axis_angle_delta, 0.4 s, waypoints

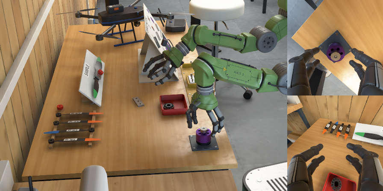R 660 -157 179, 83 9 -55, 11 -99 0, 60, tips 18 -38 147, 18 38 147, -18 38 147, -18 -38 147. L 543 116 72, -1 0 -100, 57 -82 0, 82, tips 19 50 147, 18 -49 147, -18 -51 147, -18 49 147. Base. Camera 1106 1453 994, -22 -85 -48, -96 27 -4

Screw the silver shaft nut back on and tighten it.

right position: 0.0 0.0 0.0; gripper: 6.0; thumb: 0.0 0.0 0.0; index: 0.0 0.0 0.0; middle: 0.0 0.0 0.0; ring: 0.0 0.0 0.0
left position: 0.0 2.8 4.0; rotation: 0.05 0.16 0.99 0.5; gripper: 9.0; thumb: 0.0 0.3 0.0; index: 0.0 -0.4 0.0; middle: 0.0 -0.3 0.0; ring: 0.0 0.4 0.0
base: 0.0 0.0 0.0
